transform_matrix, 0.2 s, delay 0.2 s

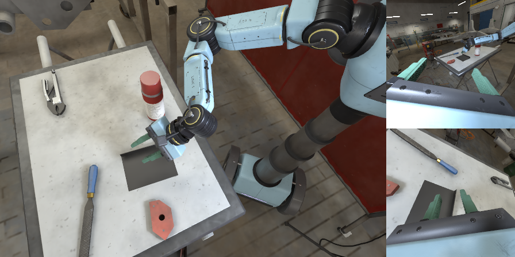R 394 -593 1125, 41 -68 -61, -40 -74 54, 45. L 399 93 1336, 19 -98 -7, -92 -15 -37, 110. Camera 577 -405 1714, -46 -11 -88, -33 94 6
right matrix: 0.816 -0.404 0.413 0.394 -0.022 -0.736 -0.677 -0.593 0.577 0.543 -0.610 1.125; gripper: 0.045
left matrix: -0.349 -0.918 0.187 0.399 -0.133 -0.149 -0.980 0.093 0.927 -0.367 -0.070 1.336; gripper: 0.110

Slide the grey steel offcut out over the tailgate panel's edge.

right matrix: 0.665 -0.608 0.435 0.417 -0.244 -0.727 -0.642 -0.612 0.706 0.321 -0.631 1.114; gripper: 0.058
